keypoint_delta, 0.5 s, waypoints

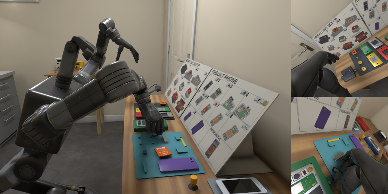R 40 404 724, 0 100 0, 59 0 -81, 8, tips 18 30 106, 18 64 108, 6 43 74, -10 40 66, -21 39 59. L -111 148 1127, 0 100 0, -99 0 -13, 96, tips 15 12 123, 21 -106 124, 4 -106 125, -13 -107 122, -28 -104 102. Base. Camera 419, 0 31 95, 100 0 0

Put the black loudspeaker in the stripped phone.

R500513501497500503502500496t500500500i500499500m500500500r500500500l500500500 L500500500 B500500500
